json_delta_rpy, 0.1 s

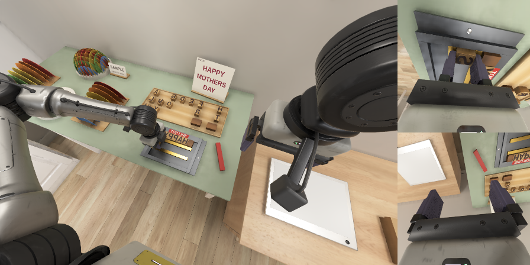R 360 -80 319, 0 0 -100, 0 100 0, 94. L 380 274 32, 0 1 -100, 100 1 0, 31. Camera 220 23 567, 44 17 -88, 36 -93 0

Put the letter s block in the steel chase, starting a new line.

{"left": {"position": {"x": -0.4, "y": 0.1, "z": 0.2}, "grip": 0.49}}
